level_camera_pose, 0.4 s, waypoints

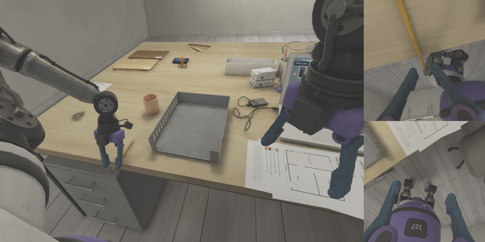R 166 242 190, 0 100 0, 49 0 -87, 100. L -276 488 407, -10 93 -36, 96 0 -27, 30. Camera 519, -5 62 78, 100 8 0
R541561297500600500549500413100 L431622352490593464596500473030

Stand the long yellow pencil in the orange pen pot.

L431627352490593464596500472006
